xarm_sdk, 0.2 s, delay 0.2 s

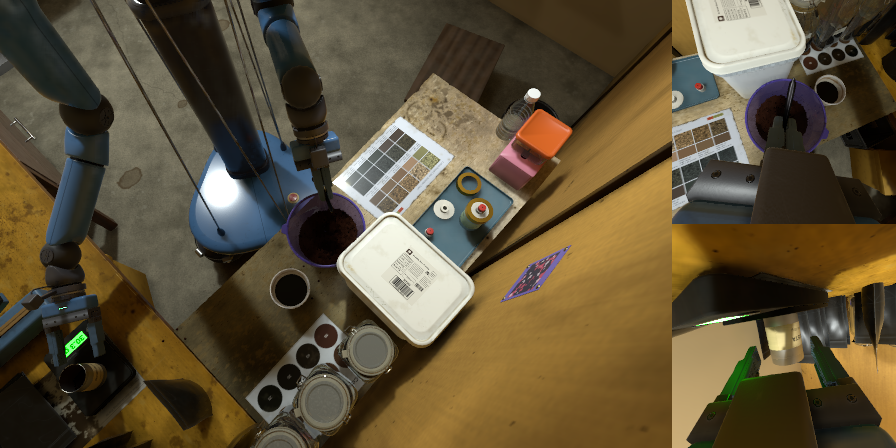R 558 -393 77, 97 -4 -26, 4 100 0, 72. L 390 214 200, 64 0 -77, 0 -100 0, 6. Base. Camera 719 146 952, -32 9 -94, 28 96 0
right.set_servo_cartesian([558.1, -392.6, 77.1, 179.9, 75.1, 177.5])
right.set_gripper_position(653)
left.set_servo_cartesian([390.1, 214.3, 200.0, 179.8, -40.0, 0.3])
left.set_gripper_position(56)
base.move(0.0, 0.0, 0.0)

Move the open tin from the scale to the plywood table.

right.set_servo_cartesian([600.3, -394.0, 62.6, 180.0, 75.0, 177.5])
left.set_servo_cartesian([390.3, 214.3, 199.7, 179.9, -39.9, 0.3])
left.set_gripper_position(1)
base.move(-0.1, 0.0, 0.0)
